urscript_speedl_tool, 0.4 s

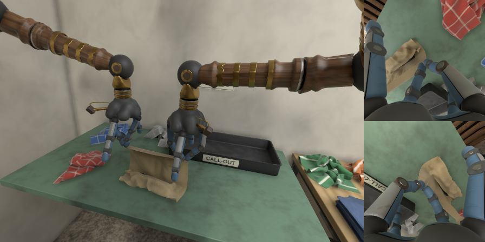R 29 347 550, -1 100 0, -97 -1 25, 0, tips 0 -11 176, 116 0 177, 0 9 175, -116 0 177. L -201 346 632, 0 100 -1, -97 0 26, 0, tips 0 10 181, 126 0 173, 2 -3 181, -116 0 177. Base. Camera 485, 2 36 93, 100 -6 0

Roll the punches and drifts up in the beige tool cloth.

speedl(in_tool([-0.005, 0.000, -0.001, 0.00, 0.00, 0.00]), a=5) # right
rq_move(255) # right
set_thumb([0.000, 0.000, 0.000]) # right
set_index([0.000, 0.000, 0.000]) # right
set_middle([0.000, 0.000, 0.000]) # right
set_ring([0.000, 0.000, 0.000]) # right
speedl(in_tool([-0.006, 0.000, -0.001, 0.00, 0.00, 0.00]), a=5) # left
rq_move(255) # left
set_thumb([0.000, 0.000, 0.000]) # left
set_index([0.000, 0.000, 0.000]) # left
set_middle([0.000, 0.000, 0.000]) # left
set_ring([0.000, 0.000, 0.000]) # left
set_base([0.000, 0.000, 0.000])
